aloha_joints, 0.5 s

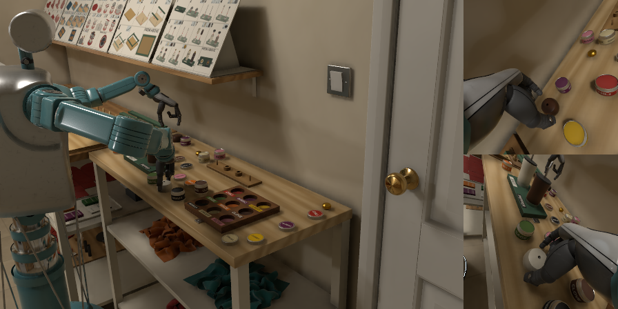R joints 85 72 -101 125 69 -35 18, 408 -212 25, -11 11 -99, 73 68 0, 42, tips 15 7 125, 15 85 125, 6 44 74. L joints 67 29 -35 64 61 -71 -9, 664 240 85, -6 -14 -99, -90 43 0, 35, tips 14 -13 124, 15 -81 126, 6 -44 74. Torso joints 265. Base. Camera -211 -1596 656, 51 79 -34, 83 -55 -4
[1.166, 0.510, -0.615, 1.119, 1.069, -1.239, -0.152, 0.36, 0.014, -0.013, 0.124, 0.015, -0.081, 0.126, 0.006, -0.044, 0.074, 1.488, 1.253, -1.770, 2.180, 1.211, -0.611, 0.306, 0.44, 0.015, 0.007, 0.125, 0.015, 0.085, 0.125, 0.006, 0.044, 0.074, 0.265, 0.000, 0.000, 0.000]

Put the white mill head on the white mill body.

[1.166, 0.510, -0.615, 1.119, 1.069, -1.239, -0.152, 0.36, 0.015, -0.013, 0.124, 0.015, -0.081, 0.126, 0.006, -0.044, 0.073, 1.477, 1.250, -1.773, 2.176, 1.194, -0.602, 0.314, 0.35, 0.015, 0.013, 0.125, 0.015, 0.078, 0.125, 0.006, 0.044, 0.074, 0.265, 0.000, 0.000, 0.000]
